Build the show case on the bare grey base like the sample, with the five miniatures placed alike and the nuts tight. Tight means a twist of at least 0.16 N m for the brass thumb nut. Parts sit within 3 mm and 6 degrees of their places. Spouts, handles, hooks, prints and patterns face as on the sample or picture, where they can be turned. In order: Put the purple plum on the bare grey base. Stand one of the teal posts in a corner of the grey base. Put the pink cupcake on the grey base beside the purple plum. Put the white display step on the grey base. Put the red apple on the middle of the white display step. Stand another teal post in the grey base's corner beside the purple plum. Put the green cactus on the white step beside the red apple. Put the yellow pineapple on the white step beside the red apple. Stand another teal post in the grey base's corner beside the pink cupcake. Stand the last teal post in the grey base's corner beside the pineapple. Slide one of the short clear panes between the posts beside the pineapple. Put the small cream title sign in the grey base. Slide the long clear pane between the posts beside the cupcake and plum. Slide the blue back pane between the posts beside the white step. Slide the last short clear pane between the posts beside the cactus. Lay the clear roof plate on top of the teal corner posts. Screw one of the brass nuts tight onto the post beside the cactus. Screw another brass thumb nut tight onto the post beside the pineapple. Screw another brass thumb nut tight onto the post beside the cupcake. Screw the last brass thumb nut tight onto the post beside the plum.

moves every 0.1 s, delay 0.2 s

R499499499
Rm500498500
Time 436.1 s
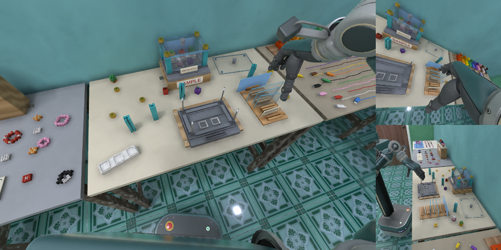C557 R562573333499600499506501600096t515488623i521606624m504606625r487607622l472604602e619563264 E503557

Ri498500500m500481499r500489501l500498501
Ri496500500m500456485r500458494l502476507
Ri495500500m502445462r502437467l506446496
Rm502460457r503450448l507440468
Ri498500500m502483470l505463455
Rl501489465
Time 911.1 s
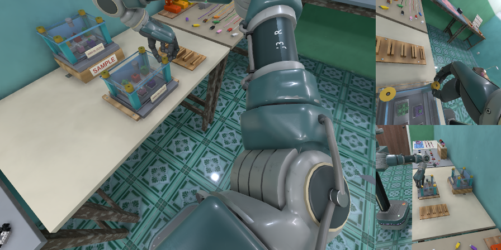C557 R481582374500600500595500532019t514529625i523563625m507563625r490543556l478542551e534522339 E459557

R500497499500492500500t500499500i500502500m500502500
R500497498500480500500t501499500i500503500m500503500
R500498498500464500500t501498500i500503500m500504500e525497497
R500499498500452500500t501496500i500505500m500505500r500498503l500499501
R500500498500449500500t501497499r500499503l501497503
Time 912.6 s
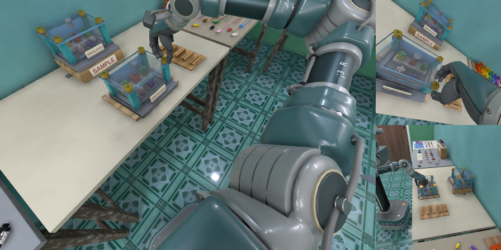C557 R480582373501600500424500564032t515523624i524570625m507570625r490541565l479539559e576537329 E459557

R500499499500455500500e488508509
R500500499500453500500
R500500499500450500500
R500499499500448501500
R500499498500448501500
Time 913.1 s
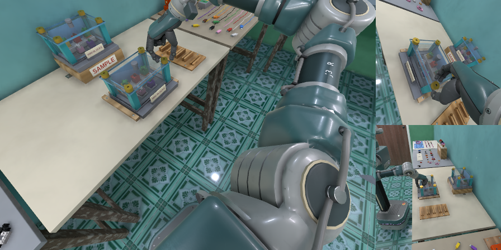C557 R480582373501600500401501486032t515523624i524570625m507570625r490540566l479539559e572539333 E459557

R500499498501448500500
R500499498501447500500e450495513
R500500498500447499500e446490510
R500499499501448499500
R500499499501454499500e457490502
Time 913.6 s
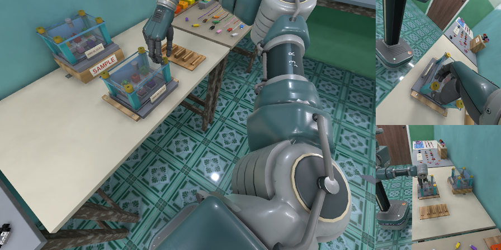C557 R480582373499600500456499410032t515523624i524570625m507570625r490540566l479539559e549538341 E459557

R501501499501461499500e464477497
R501499499501466499500e467468493
R501499499500468499500e469470490
R501500499500469500500e475478491
R501501499501472500500
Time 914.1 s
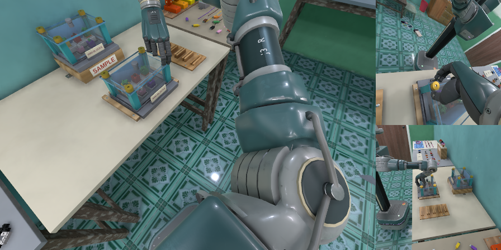C557 R480582373500600500531500405032t515523624i524570625m507570625r490540566l479539559e529528341 E459557

R501501499501480500500e491495498
R500502499500489500500
R500501498500495500500
R500500498
hold
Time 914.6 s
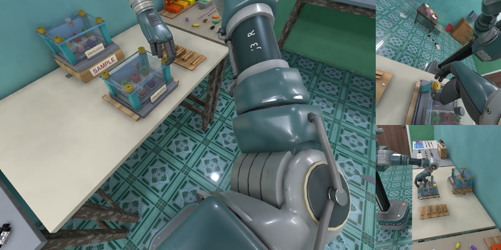C557 R481583374500600500563500423032t515523624i524570625m507570625r490540566l479539559e522521338 E459557

hold
Rt500504500i500497500m500495500
Rt500510500i500491500
R499500499t500510500i500490500m500494500
Rt500501500i500496500m500494500
Rt500502499m500499499
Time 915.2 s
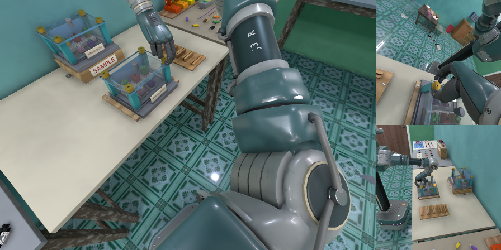C557 R481583374500600500564500423022t515528625i524565625m507566626r490540566l479539559e522521338 E459557

Rt501512496i499495498m499495497r500500498l500500499
Rt502522493i498491497m499491496r500500497l501500497
R500499498t502518495i499492498m499492497
Rt502517495r500500497l501501497
Rm500492497r500500497
Rt502518494i498492497r500500497l500500498
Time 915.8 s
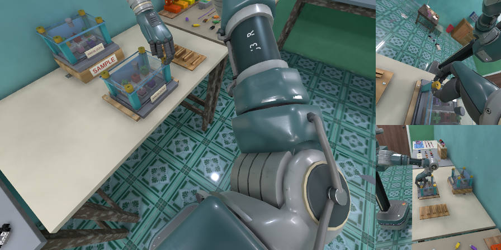C557 R481583374500600500564500423017t515531624i524562625m506563625r490540563l479539557e521521338 E459557

R500499498500501500500r500500497l500500498
R500499498500503500500t502519494l500500498
R500499498500506500500i499491497m500491496r500501497l500501498
R500499498500509500500t502520493l500501498
R500499498500512500500
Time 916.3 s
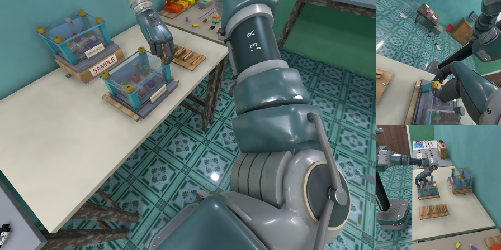C557 R481583374500600500563500422017t515531624i523562625m506563625r491540559l479540553e521521338 E459557

R500499498500514500500t503523492i498490497m499489496r499501499l500501499
R500499498500516500500t504523491i498489496m499488495e507510504
R500499498501516500500r499501499e510512505
R500499499501516500500t506523492r500502499e510513505
R500499499500516500500
